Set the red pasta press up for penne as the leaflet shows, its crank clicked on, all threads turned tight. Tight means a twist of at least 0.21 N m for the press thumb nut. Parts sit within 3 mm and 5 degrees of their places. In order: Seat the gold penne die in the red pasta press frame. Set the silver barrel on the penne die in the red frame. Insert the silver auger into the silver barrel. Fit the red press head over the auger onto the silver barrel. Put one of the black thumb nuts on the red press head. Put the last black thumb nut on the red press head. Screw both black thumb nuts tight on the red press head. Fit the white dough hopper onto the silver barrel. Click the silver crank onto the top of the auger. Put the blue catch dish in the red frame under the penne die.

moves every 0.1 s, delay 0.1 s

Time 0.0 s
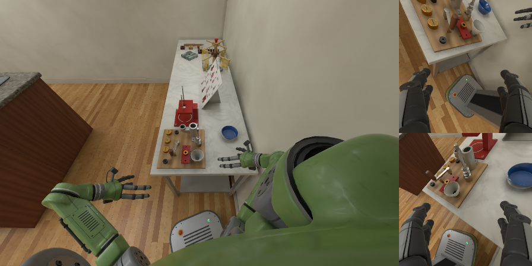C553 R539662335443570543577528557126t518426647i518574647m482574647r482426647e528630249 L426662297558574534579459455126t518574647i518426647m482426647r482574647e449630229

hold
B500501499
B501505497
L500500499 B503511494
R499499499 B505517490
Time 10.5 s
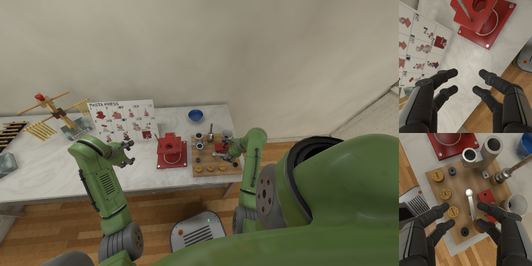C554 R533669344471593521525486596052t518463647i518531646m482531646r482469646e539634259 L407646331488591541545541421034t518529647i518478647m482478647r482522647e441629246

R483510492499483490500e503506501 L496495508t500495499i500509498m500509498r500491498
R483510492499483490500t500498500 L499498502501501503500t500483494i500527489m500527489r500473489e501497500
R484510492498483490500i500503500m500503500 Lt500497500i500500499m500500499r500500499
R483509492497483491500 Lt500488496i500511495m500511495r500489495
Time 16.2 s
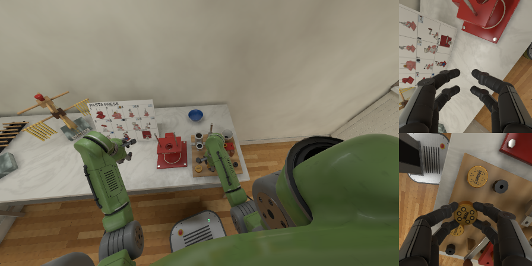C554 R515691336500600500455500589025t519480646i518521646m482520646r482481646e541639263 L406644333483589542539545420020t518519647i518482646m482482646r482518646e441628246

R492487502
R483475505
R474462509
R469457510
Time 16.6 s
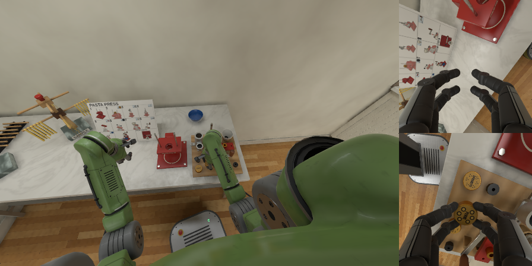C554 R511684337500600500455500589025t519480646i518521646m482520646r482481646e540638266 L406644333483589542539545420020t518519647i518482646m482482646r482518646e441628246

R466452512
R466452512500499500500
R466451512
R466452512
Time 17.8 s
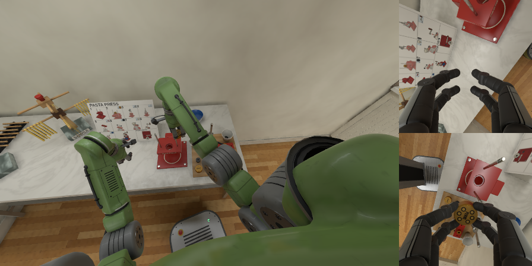C554 R468630353500600500455500589025t519480646i518521646m482520646r482481646e515596295 L406645333483589542539545420020t518519647i518482646m482482646r482518646e441629246

R458501514
R469504510
R485504505
hold
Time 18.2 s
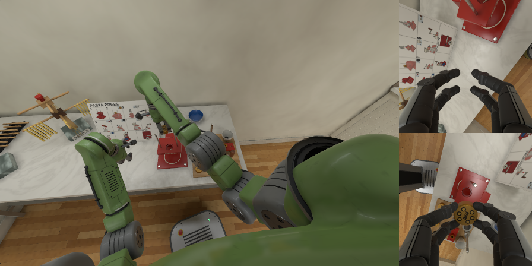C554 R452630358501600499454501589025t519480646i518521646m482520646r482481646e503591304 L406645333483589542540545420020t518519647i518482646m482482646r482518646e442630245

hold
Ri501469485m501470486r501530486
R501500499i501469485m501470486r501530486
Ri501469485m501470486r501530486
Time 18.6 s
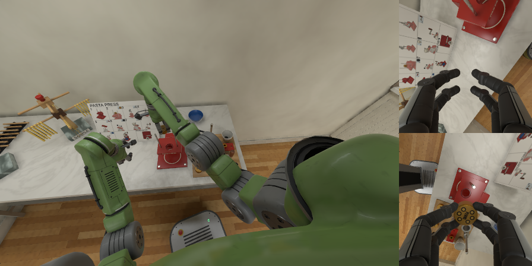C554 R452630358500600500454500589025t519480646i518521646m482520646r482481646e502591305 L406645333483589542539545420020t518519647i518482646m482482646r482518646e441630246

R500506499i501469485m501470486r501530486
R500516499500501501500i501469485m501470486r501530486
R501528498i501469485m501470486r501530486e503513498 Le500501501
R502536499i501469485m501470486r501530486
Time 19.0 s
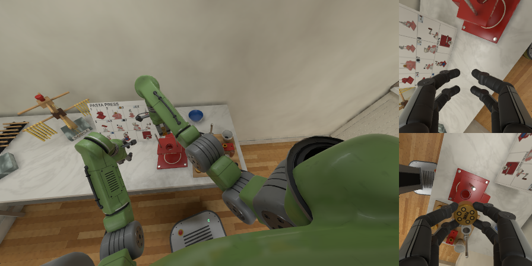C554 R452635358500600500455500589025t519480646i518521646m482520646r482481646e503594304 L406645333483589542540545420020t518519647i518482646m482482646r482518646e442630246

R502541499i501469485m501470486r501530486
R501542499t499521491i501469485m501470486r501530486
R501542499i501469485m501470486r501530486
R500542499i501469485m501470486r501530486
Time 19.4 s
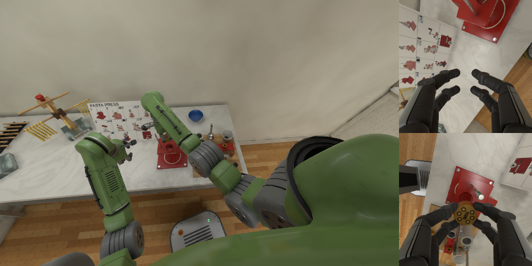C554 R451652358500600500455500589025t519480646i518521646m482520646r482481646e504602303 L406645333483589542540545420020t518519647i518482646m482482646r482518646e442630246

R501539499i501469485m501470486r501530486
R501533498i501469485m501470486r501530486
R501522499i501469485m501470486r501530486
R501510499i501469485m501470486r501530486
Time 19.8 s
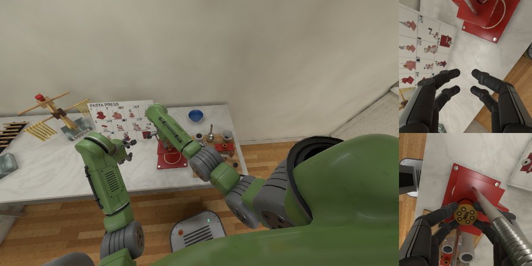C554 R451668358500600500455500589025t519480646i518521646m482520646r482481646e505610302 L406645333483589542539545420020t518519647i518482646m482482646r482518646e442630246

Ri501469485m501470486r501530486
Ri501469485m501470486r501530486
Ri501469485m501470486r501530486
Ri501469485m501470486r501530486
Ri501469485m501470486r501530486
R502498499i501469485m501470486r501530486
R502498499500499500500i501469485m501470486r501530486
R502500499i501469485m502470486r502530486
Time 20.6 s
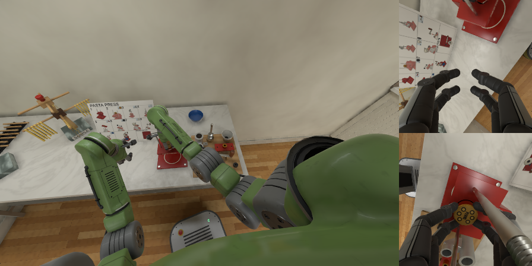C554 R452669358500600500454500589025t519480646i518521646m482520646r482481646e505611302 L406645333483589542540545420020t518519647i518482646m482482646r482518646e442630246

R501502499i502469485m502470486r502530486
R501504499i502469485m502470486r502530486
R501505499i502469485m502470486r502530486e499506501
R501506499i502469485m502470486r502530486 Le500500501
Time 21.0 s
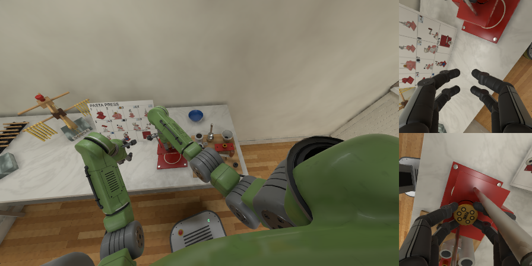C554 R452671358500600500454500589025t519480646i518521646m482520646r482481646e505612302 L406645333483589542540545420020t518519647i518482646m482482646r482518646e442630246

R501505499i502469485m502470486r502530486
R501502499i502469485m502470486r502530486
Ri502469485m502470486r502530486
Ri502469485m502471486r502530486
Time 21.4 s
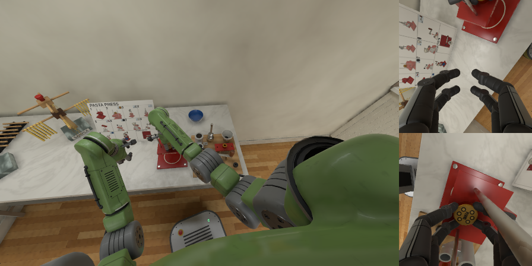C554 R452673358500600500454500589025t519480646i518521646m482520646r482481646e505613302 L406645333483589542539545420020t518519647i518482646m482482646r482518646e442629246

Ri502469485m502471486r502530486
R501500499t499516493i501476490m501477491r501523491
R501499499t500506499i500491498m500492498r500508498
Rt500499500i500501500m500501500r500499500
R501498499t500499500i500501500m500501500r500499500
R501496499t500498500i500501500m500501500r500499500
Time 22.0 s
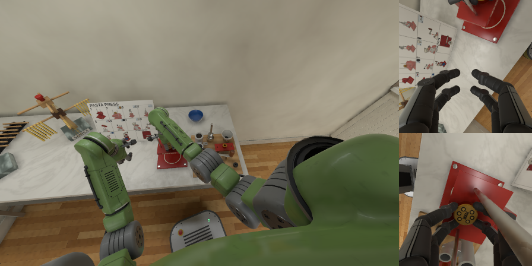C554 R452673358500600500454500589027t519479646i518522646m482522646r482479647e505613302 L406645333483589542539545420020t518519647i518482646m482482646r482518646e442629246

R501485499t500498500i500502500m500502500r500498500
R501472499t500495500i500505500m500505500r500494500
R501457499t499488500i500511500m500512500r500487500
R501448499t499486500i500513500m500514500r500485500
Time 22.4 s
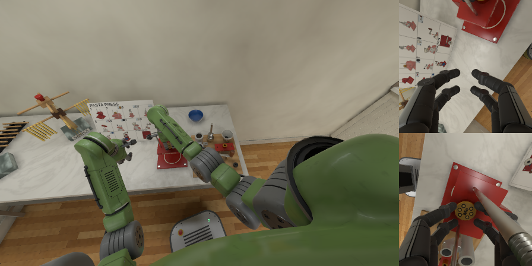C554 R452665358500600500454500589036t519475646i518526647m482525646r482475647e505609302 L406645333483589542539545420020t518519647i518482646m482482646r482518646e442629246

R500443499r500489500
R501443500t500495500m500506500
R504445501501501500500
R509449503503502501500
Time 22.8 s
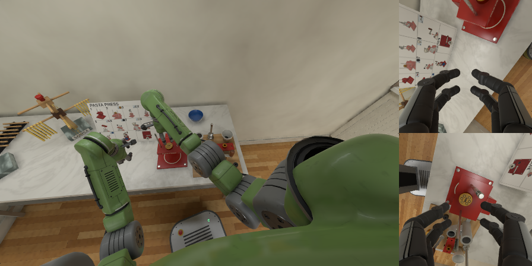C554 R452645358499600500454499589058t518463646i518537647m482537646r482463647e504599303 L406645333483589542539545420020t518519647i518482646m482482646r482518646e441629246

R520465506508505503500
R531482510512507505500
R537492512514509507500
R538494513515509507500
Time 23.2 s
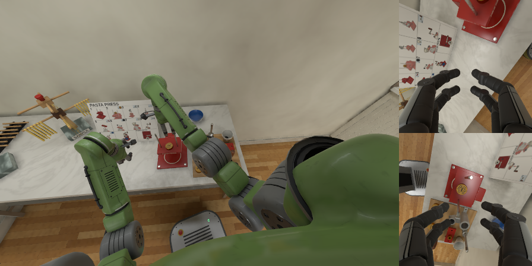C554 R459631361495599511460488591059t518462646i518538646m482538647r482462647e510596300 L406645333483589542540545420020t518519647i518482646m482482646r482518646e442629246

R538503513515509507500
R537514513515508508500
R535528513513508507500
R534538513511508506500
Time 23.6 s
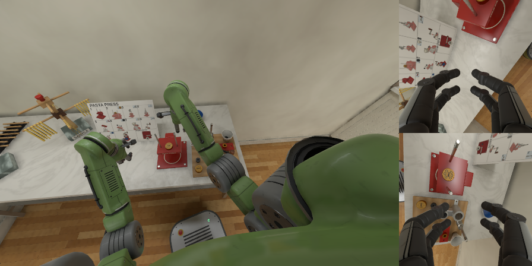C554 R473631368487594532473465590059t518462646i518538646m482538647r482462647e521608292 L406645333483589542539545420020t518519647i518482646m482482646r482518646e441629246

R534543513507508505500
R534543513503507505500
R533542513501507504500
R532541513500507504500
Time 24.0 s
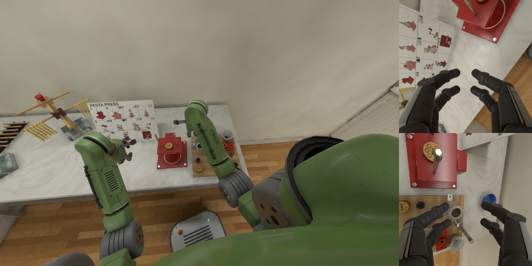C554 R488650375483589543488455588059t518462646i518538646m482538647r482462647e532622283 L406645333483589542539545420020t518519647i518482646m482482646r482518646e441629246

R526533510499506503500
R518523506500504502500
R509512503
R504504500500501500500
